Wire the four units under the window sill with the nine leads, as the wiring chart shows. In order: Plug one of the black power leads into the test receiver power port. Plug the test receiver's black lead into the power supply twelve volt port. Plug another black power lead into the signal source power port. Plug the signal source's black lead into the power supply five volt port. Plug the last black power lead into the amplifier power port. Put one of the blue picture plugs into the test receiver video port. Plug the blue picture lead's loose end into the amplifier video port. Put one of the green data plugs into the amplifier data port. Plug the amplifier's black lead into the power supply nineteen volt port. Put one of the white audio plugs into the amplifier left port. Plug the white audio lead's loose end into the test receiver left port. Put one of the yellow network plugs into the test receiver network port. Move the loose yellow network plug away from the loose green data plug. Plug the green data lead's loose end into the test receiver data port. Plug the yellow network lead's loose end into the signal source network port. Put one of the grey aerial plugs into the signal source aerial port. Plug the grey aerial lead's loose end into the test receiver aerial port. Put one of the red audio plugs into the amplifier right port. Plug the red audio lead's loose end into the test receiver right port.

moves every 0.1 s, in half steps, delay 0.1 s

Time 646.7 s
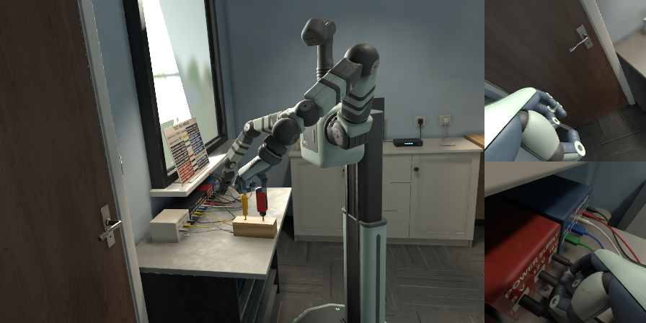C514 R446675730442582494522522595000t515530590i516545592m506537557r491535550e507576694 L500584477499599517600500508013t514479591i514442592m506463562r492466556e582502496

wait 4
R499498498t500504499i501495498m500500499
R495496498498500501500t500504498i501495497m500500498r500501499
R490494497t500505498i501494497r500501498
R488494496t501506497i502493496m500500498
R486494497t501507497i502492496m500500498r500500498
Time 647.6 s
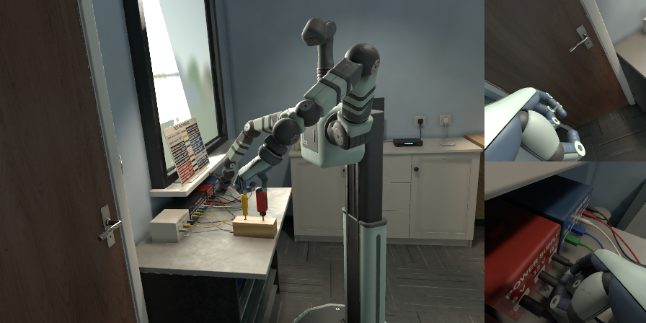C514 R446675730443582494522523595000t514530590i516545592m506537555r491536549e507576694 L501584477499599517600500508013t514479591i514442592m506463562r492466556e582502496

R486496497t501508496i502491495
R483496494499498503500t500509495i499490494m500501498
Rt500510495i499490494r500501499
Rt502510495i502490494
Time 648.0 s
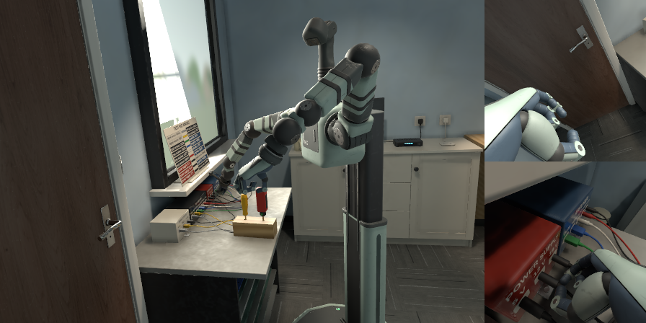C514 R446675730443582494522523595000t514530590i516545592m506538553r491536547e507576693 L501584477499599517600500508013t514479591i514442592m506463562r492466556e582503496

R487496494
R491496495
R493498494t501508496i501491495m500500501r500499501
Rt501503498i500498498m500499504r500498503
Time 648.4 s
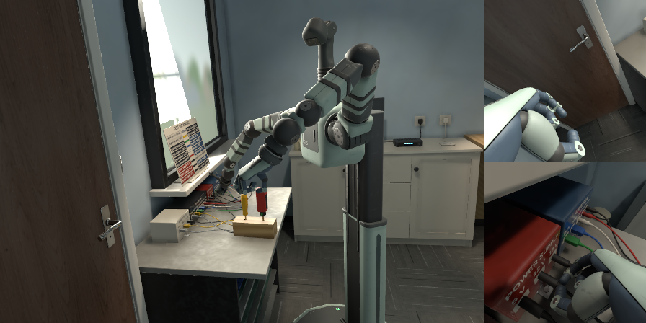C514 R446675730443582494522523595000t514530590i516545592m506538553r491537547e507576694 L500584477499599517600500508013t514479591i514442592m506463562r492466556e582503496

Rt500496500i499507499m500499508r500497506
Rt500494500i498509500r500499505
Rt500493501i498510501m499500505r500499505
Ri499508501m499500503r500500504
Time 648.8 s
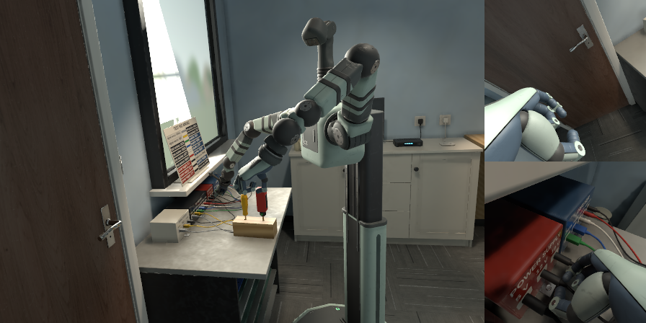C514 R445675729443582493522523595004t515527590i515551590m506537560r491534552e507576693 L500584477499599517600500508013t514479591i514442592m506463562r492466556e582502496

Ri499507501
Ri500503501m500500501
Ri500499501
hold
